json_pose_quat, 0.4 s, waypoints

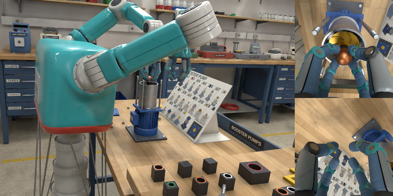R 360 -219 310, -1 0 -100, 11 99 0, 28, tips 0 -21 123, 21 0 123, 0 21 123, -20 0 123. L 340 -28 268, 0 0 -100, 74 68 0, 22, tips 0 17 124, 17 0 124, 0 -18 124, -18 0 125. Base. Camera -183 -1047 498, 44 86 -27, 90 -44 7
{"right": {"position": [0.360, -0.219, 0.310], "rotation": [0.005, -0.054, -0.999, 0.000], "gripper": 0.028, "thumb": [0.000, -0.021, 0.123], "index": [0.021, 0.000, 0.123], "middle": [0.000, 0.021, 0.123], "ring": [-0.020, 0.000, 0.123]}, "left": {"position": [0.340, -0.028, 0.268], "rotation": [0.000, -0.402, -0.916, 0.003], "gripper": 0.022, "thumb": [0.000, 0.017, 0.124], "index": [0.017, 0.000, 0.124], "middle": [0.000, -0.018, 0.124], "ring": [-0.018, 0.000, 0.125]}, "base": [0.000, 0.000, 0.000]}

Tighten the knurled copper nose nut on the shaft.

{"right": {"rotation": [0.002, -0.054, -0.999, -0.002], "ring": [-0.021, 0.000, 0.123]}, "left": {"position": [0.339, -0.028, 0.266], "rotation": [0.001, -0.674, -0.738, 0.003], "gripper": 0.004, "thumb": [0.000, 0.004, 0.116], "index": [0.000, 0.000, 0.113], "middle": [0.000, 0.000, 0.113], "ring": [0.002, 0.000, 0.113]}}
